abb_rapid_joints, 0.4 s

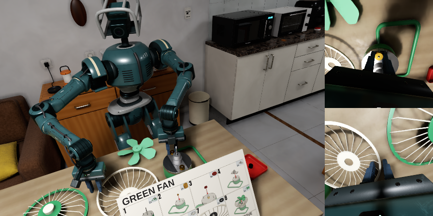R joints 66 66 -73 83 81 -84 47, 478 -441 75, 1 -1 -100, -52 -86 0, 22. L joints 88 -11 -103 48 -83 79 -153, 522 -90 92, 0 0 -100, 53 85 0, 22. Torso joints 414. Base. Camera 1110 -497 759, -72 46 -52, 58 81 -9
T_ROB_R: MoveAbsJ [66.3,65.8,-72.9,83.0,80.7,-83.9,47.4], vmax, fine, tool0;
T_ROB_R: g_MoveTo 22.3;
T_ROB_L: MoveAbsJ [87.7,-10.9,-102.7,47.8,-83.5,79.4,-153.3], vmax, fine, tool0;
T_ROB_L: g_MoveTo 21.6;
Set_torso [413.9];
Set_base [0.0,0.0,0.0];

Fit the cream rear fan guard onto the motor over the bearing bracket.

T_ROB_L: MoveAbsJ [88.2,-11.1,-103.5,47.6,-82.5,79.3,-106.4], vmax, fine, tool0;
T_ROB_L: g_MoveTo 36.6;
Set_base [-0.1,0.1,0.0];
